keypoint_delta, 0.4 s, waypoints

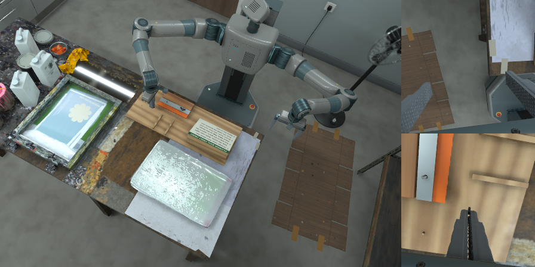R -128 1509 951, 0 100 0, -43 0 -90, 3. L 599 1393 749, 0 100 0, -92 0 39, 128. Base. Camera 1579, 9 88 46, 99 -11 0

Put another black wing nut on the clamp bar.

R535498514485500497518500504 L500500500500500500500500500 B500500500
